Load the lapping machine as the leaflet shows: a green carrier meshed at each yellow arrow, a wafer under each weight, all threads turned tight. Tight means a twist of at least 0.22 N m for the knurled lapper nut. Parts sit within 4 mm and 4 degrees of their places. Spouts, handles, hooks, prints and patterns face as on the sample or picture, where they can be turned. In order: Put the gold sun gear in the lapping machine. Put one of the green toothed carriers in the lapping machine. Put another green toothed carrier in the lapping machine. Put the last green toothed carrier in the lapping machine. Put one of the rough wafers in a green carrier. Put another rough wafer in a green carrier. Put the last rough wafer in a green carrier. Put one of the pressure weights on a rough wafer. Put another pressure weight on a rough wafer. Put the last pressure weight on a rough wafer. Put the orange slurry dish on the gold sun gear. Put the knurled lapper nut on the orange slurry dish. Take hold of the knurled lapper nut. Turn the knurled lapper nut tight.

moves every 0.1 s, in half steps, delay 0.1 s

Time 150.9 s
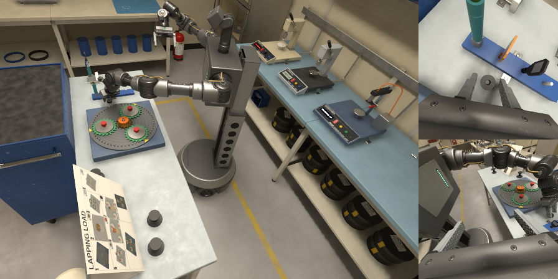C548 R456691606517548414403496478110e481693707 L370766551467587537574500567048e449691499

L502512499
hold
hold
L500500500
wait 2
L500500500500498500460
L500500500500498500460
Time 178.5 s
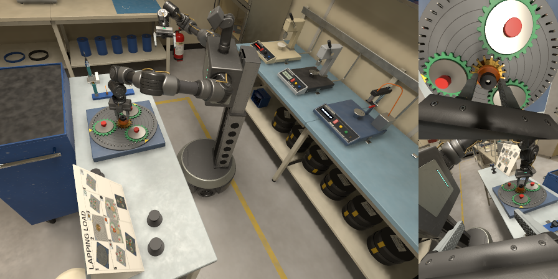C548 R457691606517548414403496478110e481693707 L410748493500600500599500516045e460658463

L500500500500382500500e499508496
L500500500498382501500e500500500
L500498500500382500500e501494502
L500500500500382500500
L500500500500382500500e500500500
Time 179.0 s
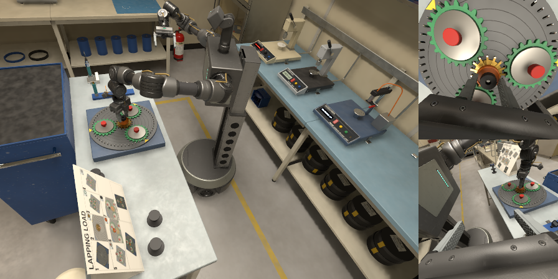C548 R457691606517548414403496478110e481693707 L410748492500600500538500592045e460660462

L500502500500382500500e502498499
L500498500500384500500e501494502
L500498500500382500500
L500500500498382501500e500500500
L502502499500382500500
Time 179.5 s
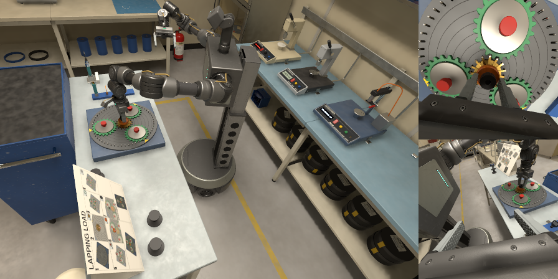C548 R457691606517548414403496478110e481693707 L410748493500600500442500582045e460661462

L502500499500382500500e501494502
L502500499500382500500
L500498500500382500500e501490504
L501500502500382500500
L500498500500384500500e500494503
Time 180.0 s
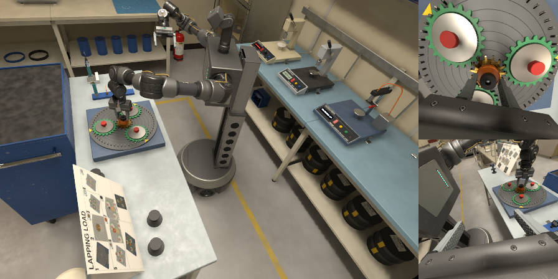C548 R457691606517548414403496478110e481693707 L410748492500600500400500494045e460661461

L500500500500382500500
L500498500500382500500e501496502
L502502499500384500500e500500500
L500500500500384500500e501494502
L500500500500382500500
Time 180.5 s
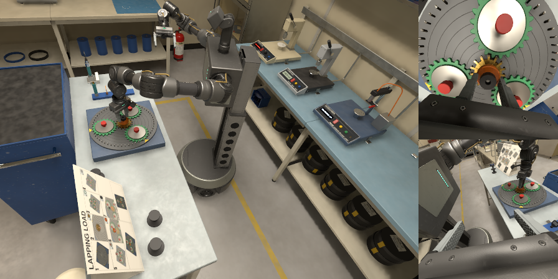C548 R457691606517548414403496478110e481693707 L410748492500600500451500413045e460660462

L500500500500380500500e499512496
L502500499500388500500e500508494
L500500500500428500500
hold
hold
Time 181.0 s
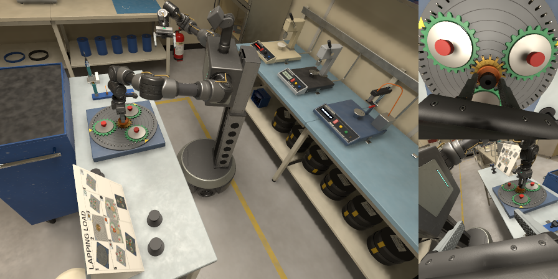C548 R457691606517548414403496478110e481692707 L410748492500600500532500405045e460662461

hold
L502500499500500500460
L502500499500500500460
L500498500500500500460
hold
L500498500501508502500
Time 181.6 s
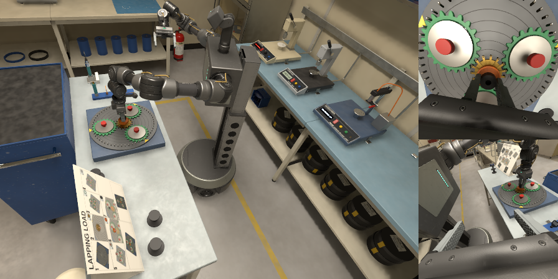C548 R457691606517548414403496478110e481693707 L410748493500600500532500405032e460662461

L500500500501546502500
L500500500500586500500e504478507
L500500500500612500500
L500500500500616500500
L500500500500618500500
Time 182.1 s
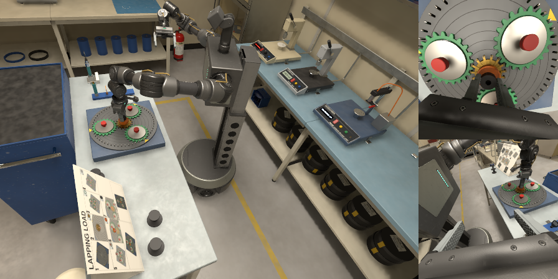C548 R457691606517548414403496478110e481693707 L410748493500600500484500401032e460659462

L500500500500616500500
L500500500500616500500
L500500500500618500500e501496502
L500500500500618500500
L500500500500620500500e499504498
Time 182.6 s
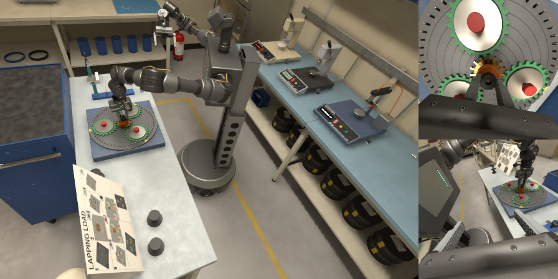C548 R457691606517548414403496478110e481693707 L410748493500600500408500460032e461655464

L500500500500620500500
L500500500500616500500e499504498
L500500500500616500500
L500500500500616500500e499504498
L500500500499620498500e498504501
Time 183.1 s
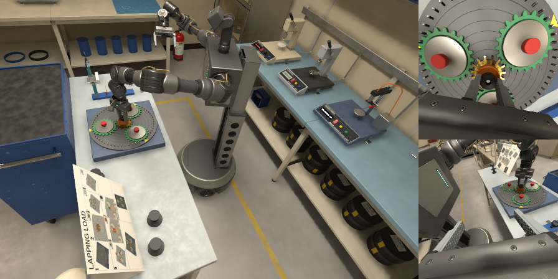C548 R457691606517548414403496478110e481693707 L410748493500600500418500557032e461655464

L500500500499618498500e499506498
L500500500500618500500
L500500500500616500500e500500500
L500500500500616500500
L500500500500618500500e500500500
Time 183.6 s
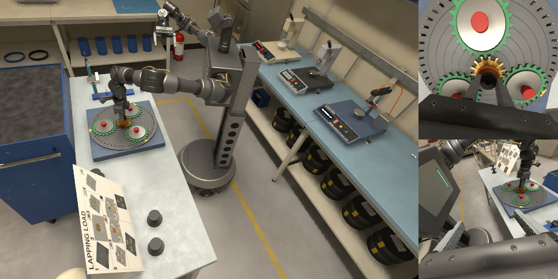C548 R457691606517548414403496478110e481692707 L410748493500600500505500600032e461656464

L500500500500618500500e500502500
L500500500500618500500e499504498
L500500500500618500500e500502500
L500500500500618500500e500498500
L500500500498618501500e500502500
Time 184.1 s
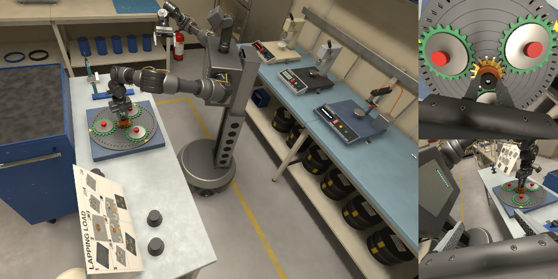C548 R457691606517548414403496478110e481692707 L410748493500600500587500549032e460656464

L500500500498618501500
L500500500500618500500
L500500500500610500500
L500500500500572500500
hold
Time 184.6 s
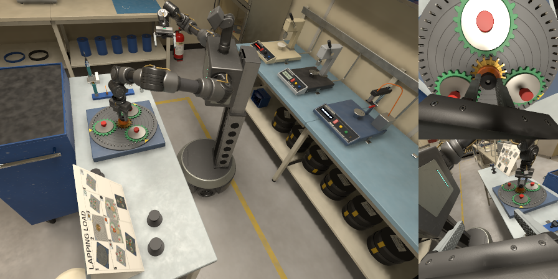C548 R457691606517548414403496478110e481693707 L410748493500600500588500453032e461654465

L500500500500506500500
hold
hold
L500500500500500500513
hold
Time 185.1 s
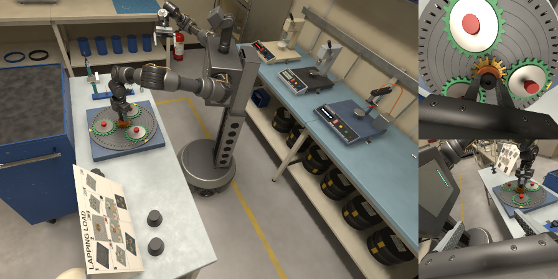C548 R457691606517548414403496478110e481693707 L410748493500600500581500441032e461653466

hold
hold
L502498499500476500500
L502498499500432500500
L500500500500398500500
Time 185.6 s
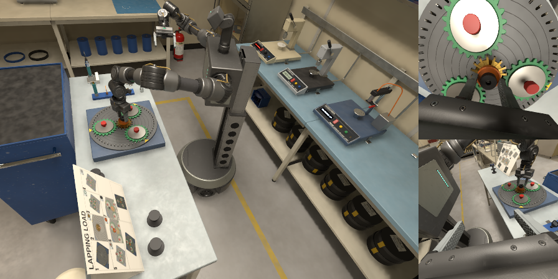C548 R457691606517548414403496478110e481693707 L410748493500600500584500445045e461653465

L500502500500386500500
L499500498500384500500
L500500500500382500500
L500498500500382500500
L501500502500384500500e499510496
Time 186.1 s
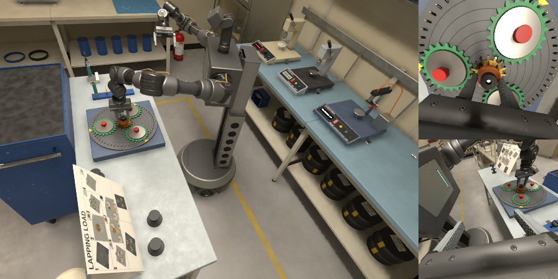C548 R457691606517548414403496478110e481693707 L410748492500600500594500535045e460659462

L500500500498382501500
L500500500500384500500e500498500
L502500499500384500500e500498500
L500498500500384500500e501492502
L501500502500384500500
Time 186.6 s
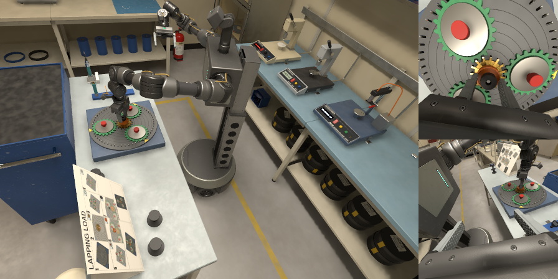C548 R457691606517548414403496478110e481692707 L410748492500600500520500598045e460660462

L500500500500382500500e501496502
L502502499500382500500
L500498500500384500500e502498499
L500500500500382500500e500500500
L500500500500384500500e500496503
